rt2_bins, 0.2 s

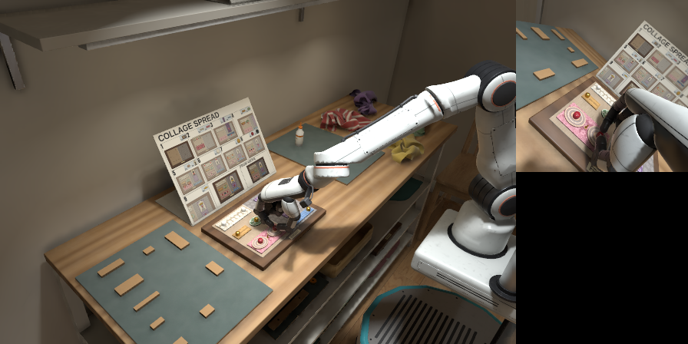R 522 437 36, 0 0 -100, 98 19 0, 0, tips 24 51 154, 26 80 157, 9 64 89, -14 60 79, -31 59 72. Base. Camera 9 1129 790, 54 -64 -54, -75 -66 3

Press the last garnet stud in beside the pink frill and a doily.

0 129 128 127 128 128 128 255 129 134 125 128 124 126 128 128 129 127 128 129 128 128 129 128 128 128
